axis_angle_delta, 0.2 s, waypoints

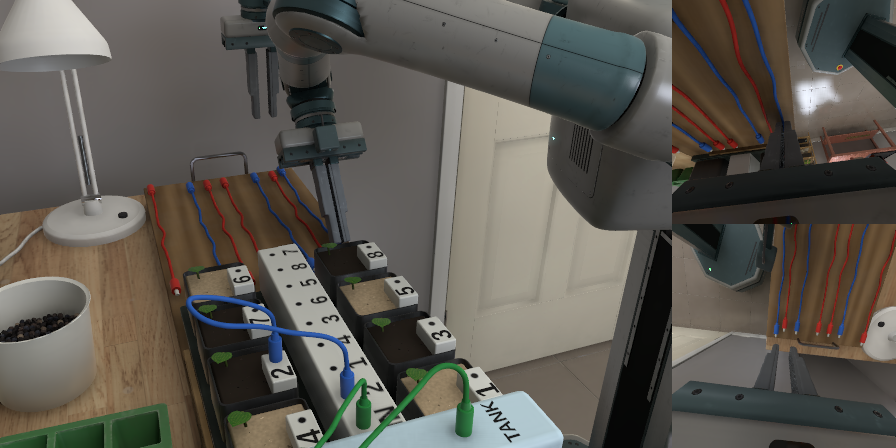R 594 -277 160, 1 -3 -100, 96 28 0, 19. L 469 20 57, -18 56 -81, -95 -30 0, 3. Base. Camera 499 879 520, -3 -89 -46, -100 3 -1

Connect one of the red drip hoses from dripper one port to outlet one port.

right position: 0.0 0.0 0.0
left position: -0.4 -0.2 -0.1; rotation: -0.97 0.10 0.22 0.1; gripper: 0.0
base: 0.0 0.0 0.0
